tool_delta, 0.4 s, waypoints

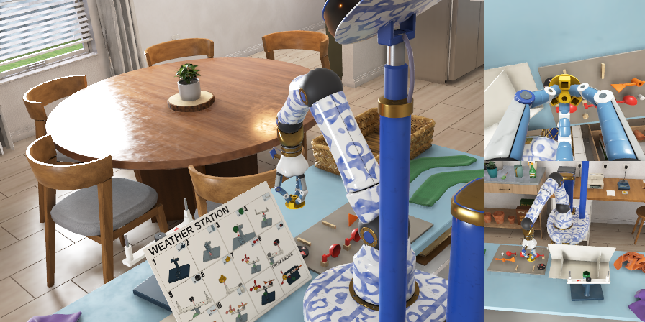R 70 893 1566, 0 100 0, 100 0 7, 14, tips 0 -14 146, 13 8 146, -13 8 146. Base. Camera 1048, -4 43 90, 100 10 0

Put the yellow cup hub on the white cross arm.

R475401374500499500486t500509495i489493494m511493494 B500500500
